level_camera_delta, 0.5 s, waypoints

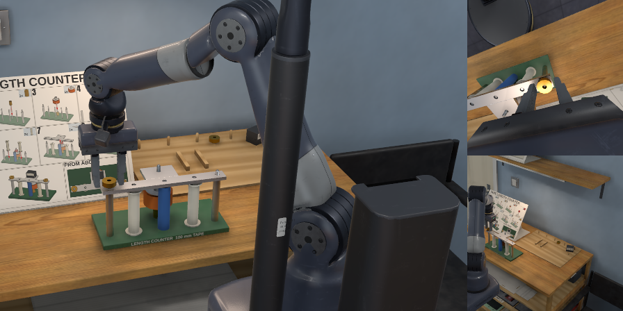R -208 795 1394, 0 100 0, -95 1 -32, 38. Base. Camera 1805, 3 46 89, 100 -6 0

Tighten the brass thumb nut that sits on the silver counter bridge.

R501500500500453500500 B500500500
